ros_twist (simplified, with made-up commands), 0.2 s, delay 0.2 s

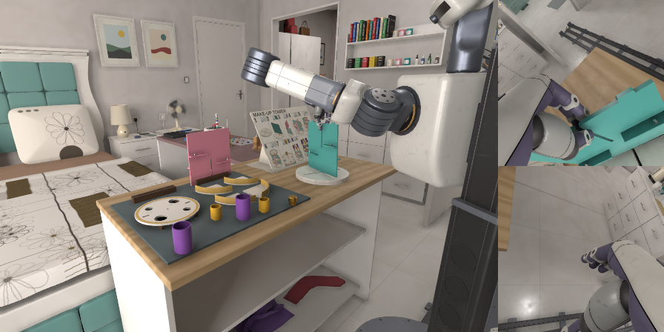R 371 -390 302, 0 0 -100, 100 0 0, 96, tips 15 -12 123, 21 106 124, 4 106 125, -13 107 122, -28 104 102. L 503 156 213, -4 -4 -100, -21 98 -3, 0, tips 15 -38 124, 23 -52 125, 7 -53 125, -10 -43 56, -22 -42 50. Base. Camera -580 678 403, 94 -18 -29, -19 -98 -3

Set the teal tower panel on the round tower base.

right_twist: {linear: {x: 0.000, y: 0.000, z: 0.000}, angular: {x: 0.00, y: 0.00, z: 0.00}}
right_gripper: {position: 0.096}
right_thumb: {thumb_x: 0.000, thumb_y: 0.000, thumb_z: 0.000}
right_index: {index_x: 0.000, index_y: 0.000, index_z: 0.000}
right_middle: {middle_x: 0.000, middle_y: 0.000, middle_z: 0.000}
right_ring: {ring_x: 0.000, ring_y: 0.000, ring_z: 0.000}
right_little: {little_x: 0.000, little_y: 0.000, little_z: 0.000}
left_twist: {linear: {x: -0.018, y: -0.004, z: -0.016}, angular: {x: 0.00, y: -0.05, z: 0.00}}
left_gripper: {position: 0.000}
left_thumb: {thumb_x: 0.000, thumb_y: 0.000, thumb_z: 0.000}
left_index: {index_x: 0.000, index_y: 0.000, index_z: 0.000}
left_middle: {middle_x: 0.000, middle_y: 0.000, middle_z: 0.000}
left_ring: {ring_x: 0.000, ring_y: 0.000, ring_z: 0.000}
left_little: {little_x: 0.000, little_y: 0.000, little_z: 0.000}
cmd_vel: {linear: {x: 0.000, y: 0.000}, angular: {z: 0.00}}
